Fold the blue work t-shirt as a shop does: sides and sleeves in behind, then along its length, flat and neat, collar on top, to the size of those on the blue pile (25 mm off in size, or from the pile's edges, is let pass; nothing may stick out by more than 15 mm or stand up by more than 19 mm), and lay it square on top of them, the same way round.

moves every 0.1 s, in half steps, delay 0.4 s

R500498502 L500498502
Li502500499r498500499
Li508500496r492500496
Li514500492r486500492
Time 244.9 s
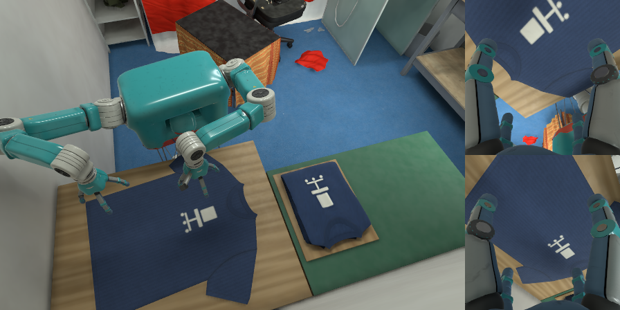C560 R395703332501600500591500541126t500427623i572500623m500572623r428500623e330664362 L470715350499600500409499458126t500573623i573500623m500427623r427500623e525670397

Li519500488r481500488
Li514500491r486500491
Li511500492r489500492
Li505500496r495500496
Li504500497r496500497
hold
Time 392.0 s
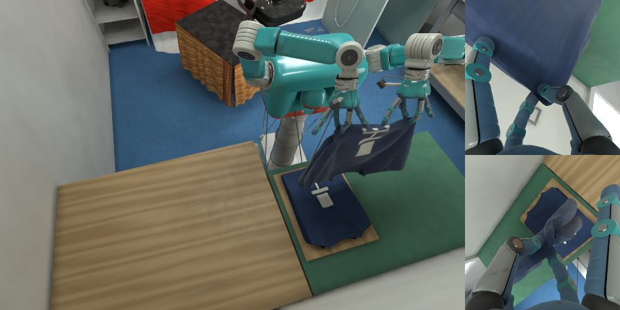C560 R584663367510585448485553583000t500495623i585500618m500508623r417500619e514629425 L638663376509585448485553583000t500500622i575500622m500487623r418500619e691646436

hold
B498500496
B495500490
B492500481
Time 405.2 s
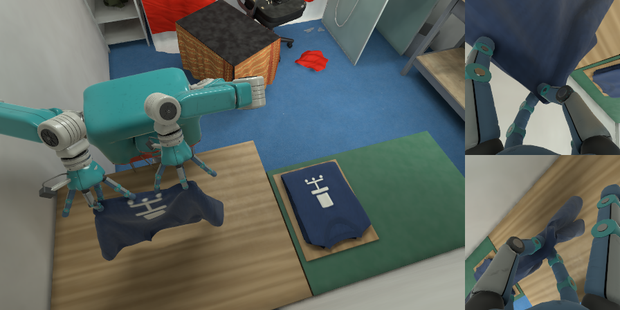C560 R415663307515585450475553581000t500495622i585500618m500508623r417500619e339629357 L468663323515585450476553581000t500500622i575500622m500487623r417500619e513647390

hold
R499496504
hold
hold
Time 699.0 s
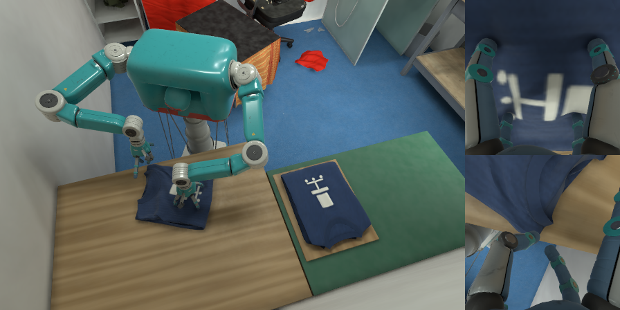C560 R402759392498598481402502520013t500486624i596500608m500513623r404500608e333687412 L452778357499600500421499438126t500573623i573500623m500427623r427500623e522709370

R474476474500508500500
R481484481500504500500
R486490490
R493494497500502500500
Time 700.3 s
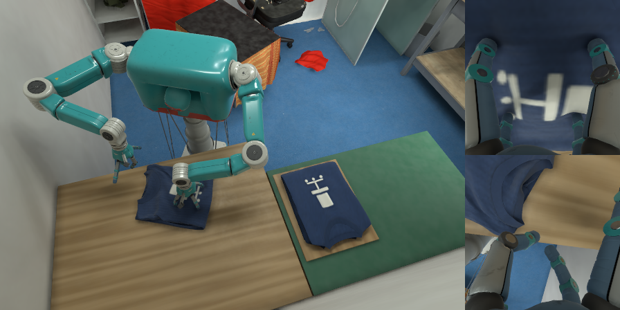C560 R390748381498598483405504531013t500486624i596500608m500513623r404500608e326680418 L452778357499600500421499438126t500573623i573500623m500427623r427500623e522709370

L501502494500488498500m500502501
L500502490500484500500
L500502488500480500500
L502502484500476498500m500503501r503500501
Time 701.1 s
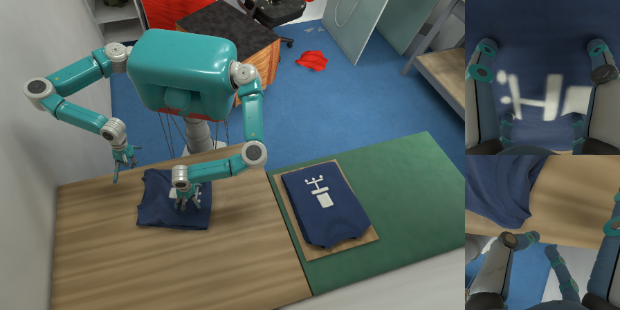C560 R390748381498598483405504531013t500486624i596500608m500513623r404500608e326680418 L452778355500600500431500427126t500572623i573500623m500427623r427500623e521709370

L507502479500468500500
L509502478500466498500r502500501
L511502480500466498500
L511502480500466498500
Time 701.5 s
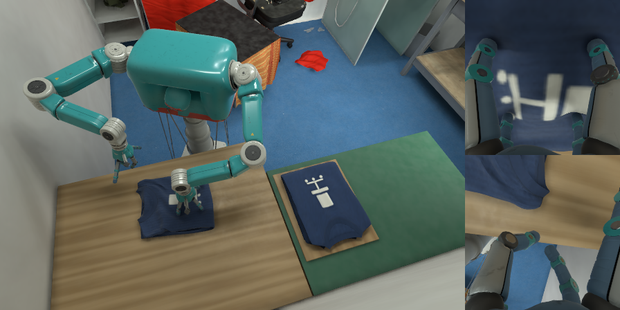C560 R390748381498598483405504531013t500486624i596500608m500513623r404500608e326680418 L452778351500600500448500415126t500572623i573500623m500427623r428500623e520709370

L513502480498466498500
L513504482498468500500
L515504482500468500500
L517502481500466498500
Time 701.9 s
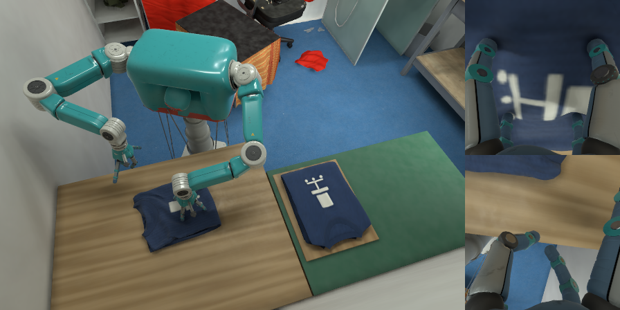C560 R390748381498598483405504531013t500486624i596500608m500513623r404500608e326680418 L454778346500600500469501405126t500572623i573500623m500427623r427500623e520710370

L518502483500466498500
L518504485500468498500
L520502487500466498500
L522502487500466498500
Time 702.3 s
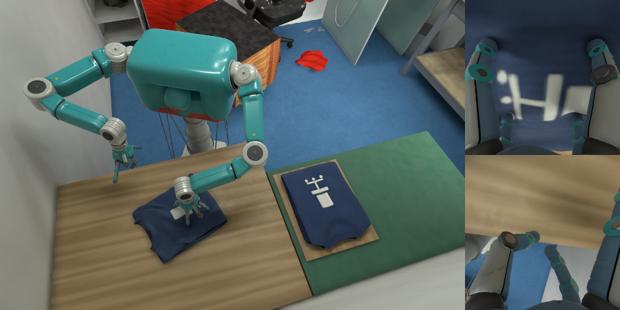C560 R390748381498598483405504531013t500486624i596500608m500513623r404500608e326680418 L456778343500600500492500400126t500572623i573500623m500427623r427500623e521710371

L522504487500466500500
L523502489500468500500m500503501
L523502491500468498500
L523504492500466498500
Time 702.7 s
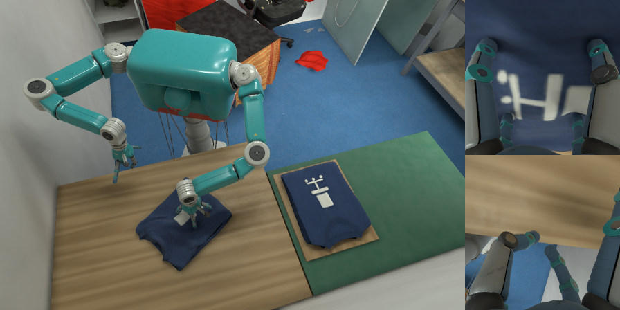C560 R390748381498598483405504531013t500486624i596500608m500513623r404500608e326680418 L460778339500600500516500401126t500572623i573500623m500427623r427500623e523711371

L523502492500466498500r502500500
L525502494502466498500
L526504496502468500500
L524504496500468500500
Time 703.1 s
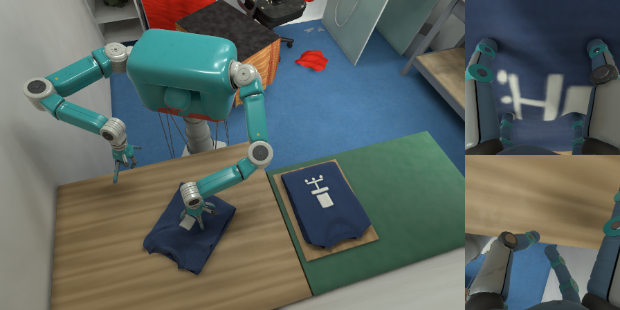C560 R390748381498598483405504531013t500486624i596500608m500513623r404500608e326680418 L464778337500600500538500408126t500572623i573500623m500427623r427500623e526711371

L524502498500466498500
L526502500500466498500
L526504500500468500500
L525504502502468500500
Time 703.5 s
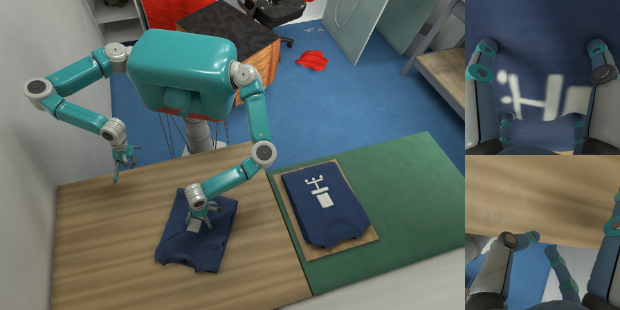C560 R390748381498598483405504531013t500486624i596500608m500513623r404500608e326680418 L468778336500600500559500419126t500572623i573500623m500427623r428500623e529711372

L525504504502466498500r501500501
L525504506500466498500
L529502508500472500500
L534502511502484500500
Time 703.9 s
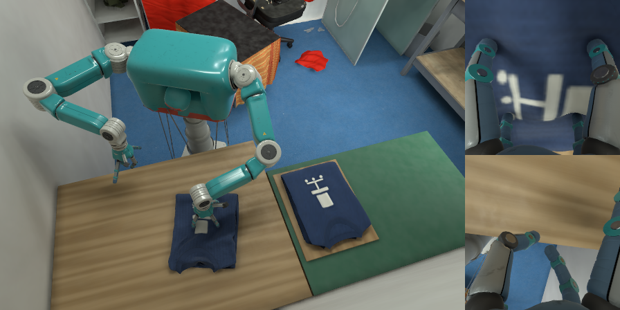C560 R390748381498598483405504531013t500486624i596500608m500513623r404500608e326680418 L473778336500600500578500437126t500572623i573500623m500427623r428500623e534712373

L540504512
L541504514
L543504514t500500499r503500501
L543504514
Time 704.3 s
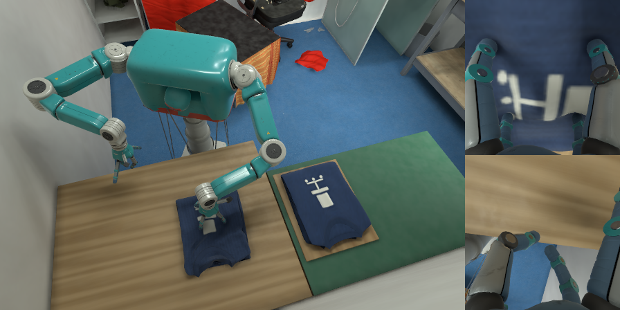C560 R390748381498598483405504531013t500486624i596500608m500513623r404500608e326680418 L478778337500600499588500452126t500572623i573500623m500427623r427500623e538712374

L543502514502498500500t500501500r503500502
L543504516
L543504516t500499501
L545504514
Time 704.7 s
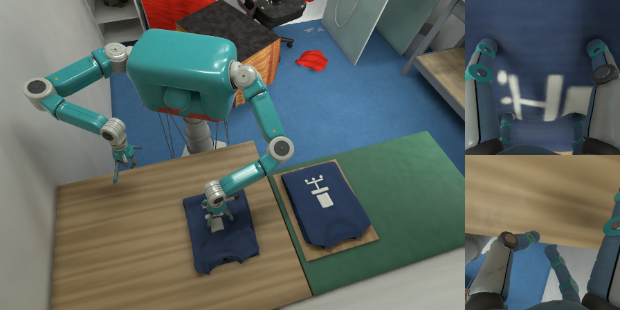C560 R390748381498598483405504531013t500486624i596500608m500513623r404500608e326680418 L487778339500600499588499453126t500572623i573500623m500427623r427500623e547711377

L545504514
L543504516
L543504516
L543504514r504500500
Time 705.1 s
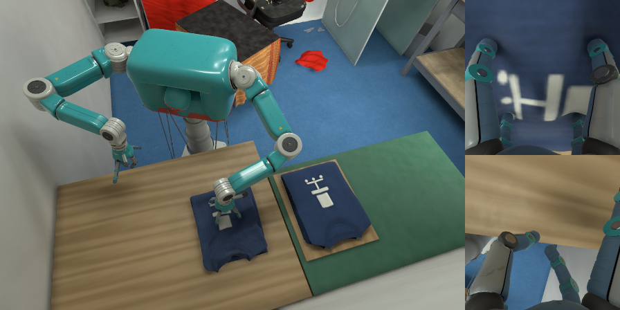C560 R390748381498598483405504531013t500486624i596500608m500513623r404500608e326680418 L494778341500600499588500453126t500572623i573500623m500427623r427500624e553710380

L541504514
L536504513
L532504511
L530504512r502500501
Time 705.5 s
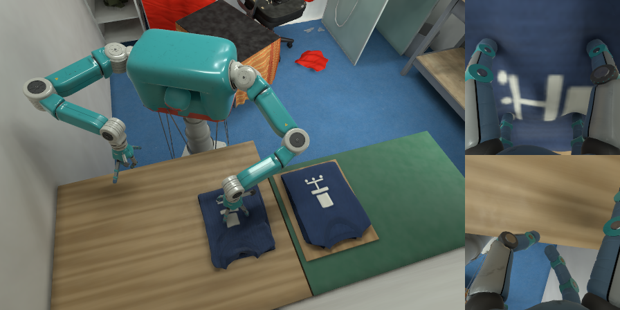C560 R390748381498598483405504531013t500486624i596500608m500513623r404500608e326680418 L503778344500600499588499453126t500572624i573500623m500427623r427500624e560709384

L526504510
L520504509
L515504506r502500501
L513504504
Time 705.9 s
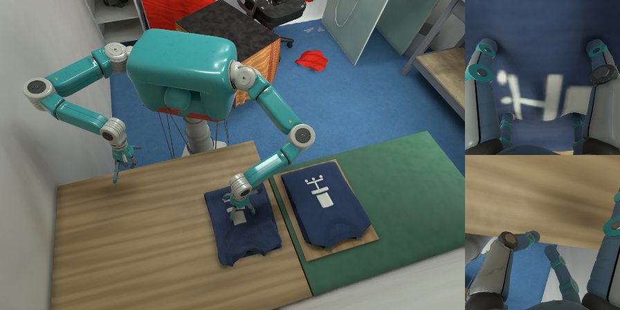C560 R390748381498598483405504531013t500486624i596500608m500513623r404500608e326680418 L509778346500600499588499453126t500571624i573500623m500427623r428500623e565707387

L509504505
hold
hold
hold
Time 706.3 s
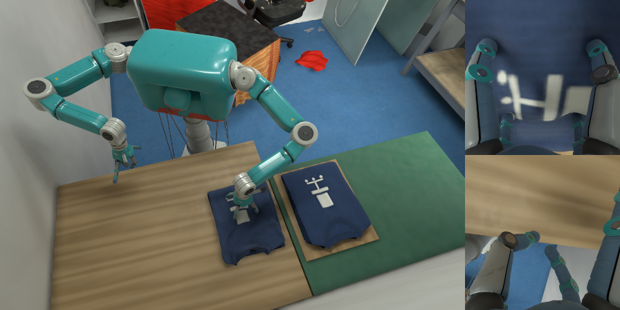C560 R390748381498598483405504531013t500486624i596500608m500513623r404500608e326680418 L513778347500600499588499453126t500571624i573500623m500427623r427500623e568706389

hold
L507504505
L511504506
L516504510502498500500
L520504511
L520504511r502500502
L520504509
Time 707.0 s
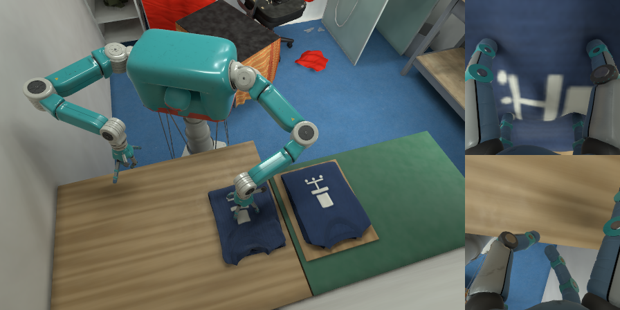C560 R390748381498598483405504531013t500486624i596500608m500513623r404500608e326680418 L513778347500600499588499453126t500571624i573500623m500427623r427500623e568706390

L516504510m500502502
L513504508
Lr504500501
Lm500503501
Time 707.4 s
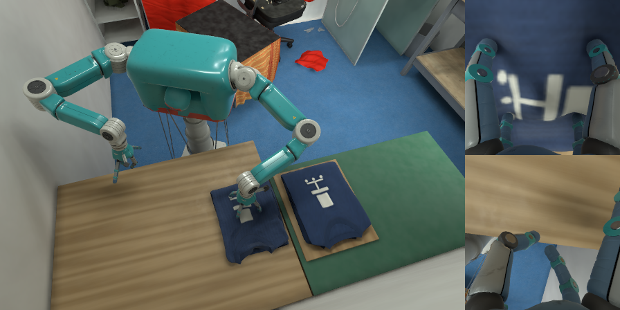C560 R390748381498598483405504531013t500486624i596500608m500513623r404500608e326680418 L516778348500600499588499453126t500571624i573500623m500427623r426500623e571704392

hold
hold
Lm500503500
hold
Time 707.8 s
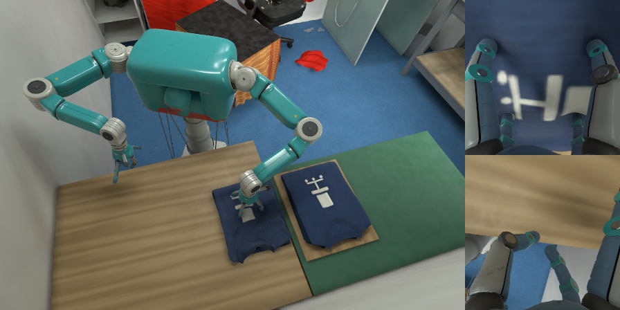C560 R390748381498598483405504531013t500486624i596500608m500513623r404500608e326680418 L518777349500600499588499453126t500571624i573500623m500427624r427500624e572704393

hold
hold
hold
L505504503
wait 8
Lm500502502
hold
hold
hold
hold
hold
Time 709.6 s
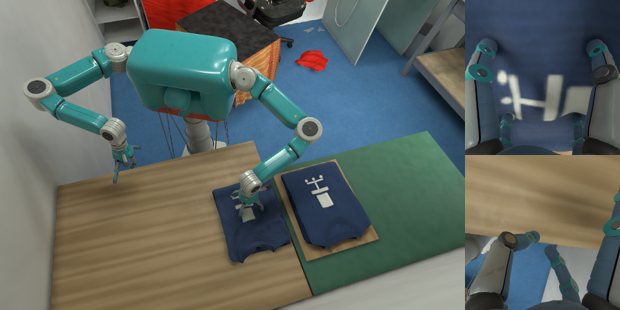C560 R390748381498598483405504531013t500486624i596500608m500513623r404500608e326680418 L518778349500600499588499453126t500571624i573500623m500427623r427500623e572704393

Lm500502500r503500500
hold
hold
Lr503500501
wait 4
Lr502500502
Rt500494500m500506500
Rt500486500m500515500 L503502504
R502496500500498500500t500479500m500522500 L505498503
R502496500500496500500t500480500m500522500 L505494503
R502496502502496500500t500487499 L503488504
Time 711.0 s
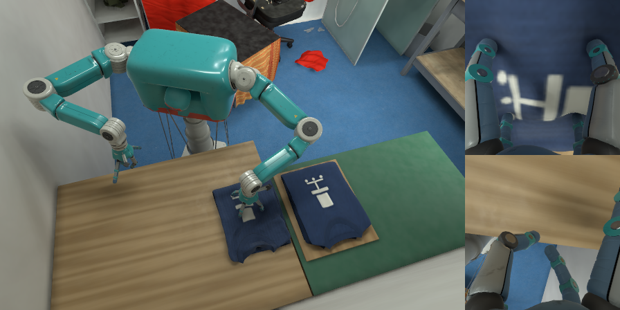C560 R390748381498598483405504531013t500486624i596500608m500513623r404500608e326680418 L518778349500600499588499453126t500571624i573500623m500427623r427500623e572704393

R502496502502494500500 L502482502
R502494502500492500500 L500476502502500502500m500501500
R504494501500492502500t500499500 L500472500t500501500m500499500r499500499
R504494501502490502500 L500468500
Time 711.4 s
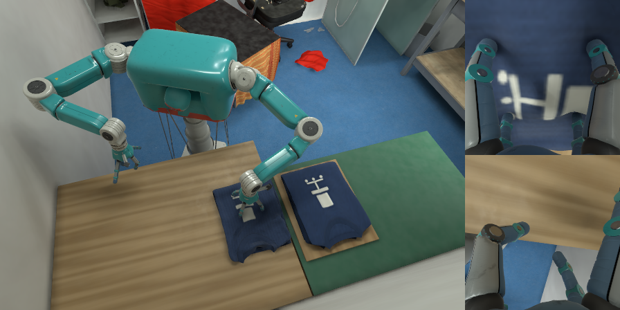C560 R390748381498598483405504530051t500467624i596500608m500532624r404500608e326680418 L518777349501600500588499453126t500571624i573500623m500428623r428500624e572703393

R504494501502488502500 L500464500502502500500r498500499
R504492501502488500500 L498462500502508500500
R504492501502486500500 L494462499500520500500
R506492501502486502500 L488460500498530500500
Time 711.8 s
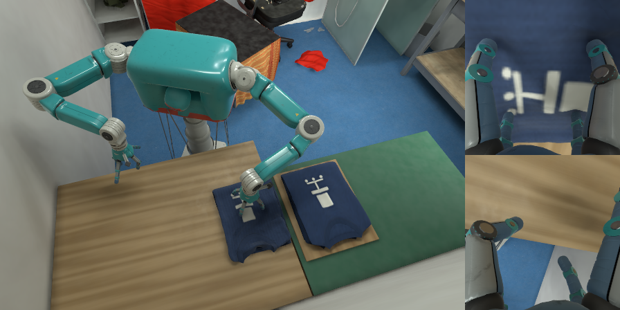C560 R391747381499599484403503524065t500461623i596500608m500540623r404500608e327679418 L518772349500600501588501453126t500572624i573500623m500428624r429500624e573700393

R506492501504484501500 L480458499500532500500
R506492499504484501500 L473456496500532500500
R504492499502486500500 L465458497500534500500
R504492501502486500500 L463458497500534500500
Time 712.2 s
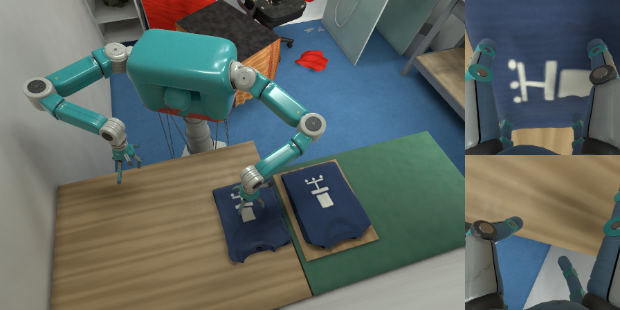C560 R392746381500599485401502515066t500460623i596500608m500540623r404500608e327679418 L518765349500600502585501447126t500572624i573500623m500427624r427500623e573698393

R504492501502484502500 L463460497500534500500
R506492501502484502500 L463462497500532502500
R506492501502484502500 L463468497500532502500
R506492501502486502500 L467472499500532500500
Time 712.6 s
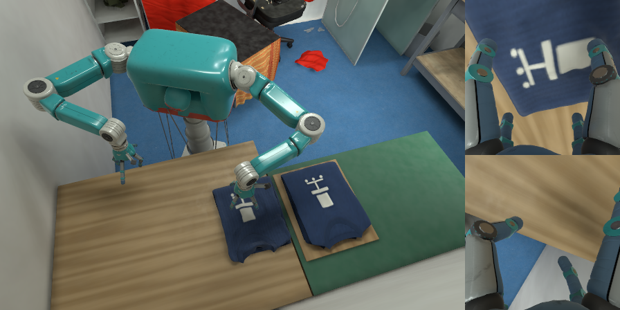C560 R393745380501599488400501503066t500460623i596500608m500540623r404500608e328678417 L511755348500600501566501425126t500572624i573500623m500428624r427500623e569695388

R506492501502486502500 L472476502500532500500
R506492501504484501500 L474478504500532500500
R506492501504484499500e506490497 L474480504500530500500
R504492501502486500500e506492497 L476480502500530500500
